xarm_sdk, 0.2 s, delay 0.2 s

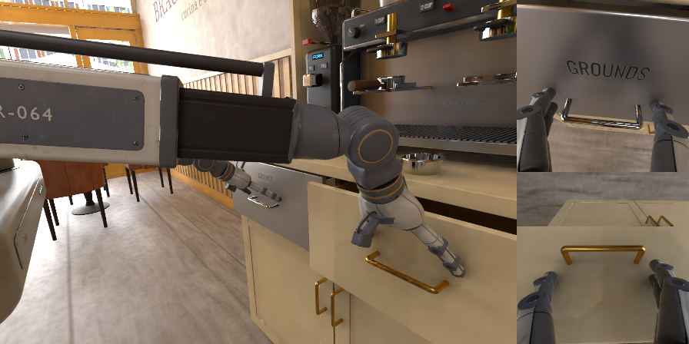R 653 -357 142, 52 3 -86, -6 100 0, 126, tips 0 -75 146, 12 74 147, -12 74 146. L 707 156 112, 78 4 -62, 5 -100 0, 126, tips 0 76 145, 12 -74 147, -12 -74 147. Camera 220 -596 403, 52 82 -24, 83 -55 -7
right.set_servo_cartesian([653.5, -356.9, 141.5, -179.8, 31.2, -176.4])
right.set_gripper_position(850)
right.move_thumb(0.0, -74.9, 145.6)
right.move_index(11.5, 73.7, 146.7)
right.move_middle(-11.5, 74.3, 146.5)
left.set_servo_cartesian([707.3, 155.8, 111.6, 179.7, -51.8, 3.1])
left.set_gripper_position(850)
left.move_thumb(0.0, 75.8, 145.2)
left.move_index(11.5, -74.1, 146.5)
left.move_middle(-11.5, -74.1, 146.5)

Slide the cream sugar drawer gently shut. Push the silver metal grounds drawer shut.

right.set_servo_cartesian([713.7, -357.2, 140.1, -179.9, 39.5, -176.7])
right.move_index(11.5, 73.6, 146.8)
right.move_middle(-11.5, 73.6, 146.8)
left.set_servo_cartesian([734.9, 155.4, 109.7, 179.8, -55.7, 3.4])
left.move_thumb(0.0, 74.2, 146.2)
